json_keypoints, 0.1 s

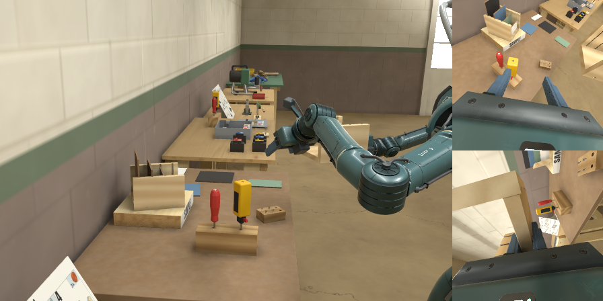R 470 -190 265, 63 78 0, -1 1 -100, 18. L 515 213 349, 68 -44 -59, -54 -84 0, 66. Base. Camera -11 1378 680, 50 -83 -25, -85 -52 1
{"right": {"points": [394.9, -283.6, 264.9, 470.6, -190.4, 283.9, 470.3, -190.1, 246.1]}, "left": {"points": [433.2, 265.8, 420.0, 491.4, 176.9, 349.4, 538.1, 249.4, 349.4]}, "base": [0.0, 0.0, 0.000]}

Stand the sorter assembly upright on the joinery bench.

{"right": {"points": [394.4, -283.8, 265.1, 469.2, -190.2, 277.2, 469.1, -189.7, 257.2]}, "left": {"points": [432.0, 265.8, 421.0, 490.3, 176.9, 350.5, 537.0, 249.5, 350.5]}, "base": [14.5, -11.5, -0.098]}
